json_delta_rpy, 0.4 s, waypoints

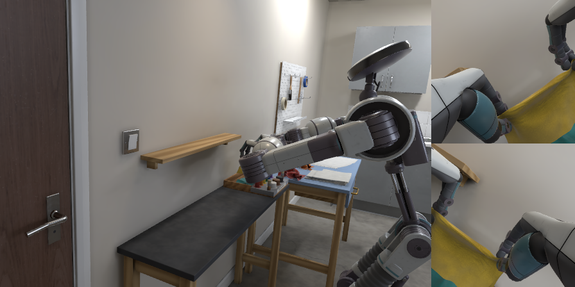R 718 -427 1000, 53 10 -84, 83 14 54, 0, tips 22 50 152, 29 67 154, 6 65 152. L 730 -239 992, 53 -9 -84, -83 15 -54, 0, tips 22 -39 153, 30 -58 153, 6 -55 152. Base. Camera 51 1520 1437, 44 -88 -19, -89 -46 6

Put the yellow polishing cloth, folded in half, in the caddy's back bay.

{"right": {"position": {"x": 41.5, "y": -28.7, "z": -17.1}, "rotation": {"roll": 0.2, "pitch": -3.3, "yaw": -0.2}, "thumb": {"thumb_x": 2.8, "thumb_y": 24.0, "thumb_z": -10.2}, "index": {"index_x": -0.7, "index_y": -18.1, "index_z": -7.7}, "middle": {"middle_x": 0.6, "middle_y": -4.2, "middle_z": -2.2}}, "left": {"position": {"x": 40.8, "y": -28.8, "z": -17.8}, "rotation": {"roll": -0.8, "pitch": -3.2, "yaw": -0.2}, "thumb": {"thumb_x": 2.8, "thumb_y": -28.9, "thumb_z": -10.2}, "index": {"index_x": -1.5, "index_y": 16.1, "index_z": -7.5}, "middle": {"middle_x": 0.4, "middle_y": 4.0, "middle_z": -2.5}}}
